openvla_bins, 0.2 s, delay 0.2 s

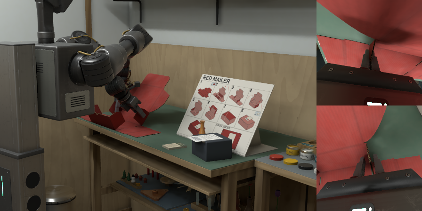R -83 43 2274, 55 63 55, 61 15 -78, 25. L -217 23 2448, -14 99 8, 61 15 -78, 2. Base. Camera 530, 0 -98 -19

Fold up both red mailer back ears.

125 129 125 124 127 134 84 127 130 127 131 129 124 1 128 128 128
